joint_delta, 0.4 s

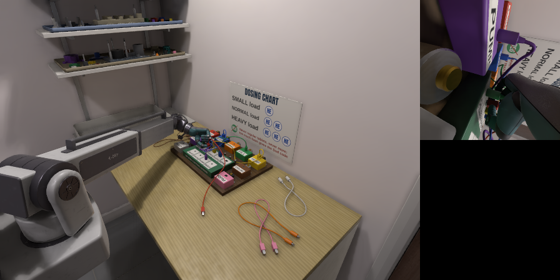R joints -29 76 282 -67 -90 35, 753 169 60, -25 -83 -50, 95 -30 3, 0, tips 12 38 104, 19 60 103, 7 32 69, -8 29 63, -17 31 56. Torso joints 702. Base. Camera 45 -591 693, 60 63 -49, 72 -70 -3

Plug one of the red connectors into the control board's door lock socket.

R501506499501495492500t511530472i508471473m500500500r500500499l501500501 B500500500
